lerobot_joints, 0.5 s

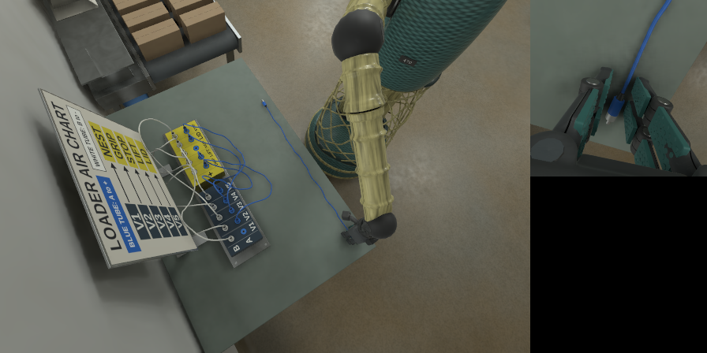R joints 114 -1 37 76 137 52 165, 838 88 839, 0 0 -100, -89 46 0, 25. Torso joints 610. Base. Camera 1116 -165 1809, -32 -12 -94, -45 89 4
{"j1.pos": 114.4, "j2.pos": -1.3, "j3.pos": 36.6, "j4.pos": 76.2, "j5.pos": 137.2, "j6.pos": 52.0, "j7.pos": 165.3, "grip.pos": 23, "t1.pos": 609.6, "forward.pos": 0.0, "left.pos": 0.0, "turn_left.pos": 0.0}

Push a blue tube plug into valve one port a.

{"j1.pos": 114.4, "j2.pos": -1.4, "j3.pos": 36.6, "j4.pos": 76.2, "j5.pos": 137.2, "j6.pos": 52.0, "j7.pos": 165.4, "grip.pos": 0, "t1.pos": 609.6, "forward.pos": 0.0, "left.pos": 0.0, "turn_left.pos": 0.0}
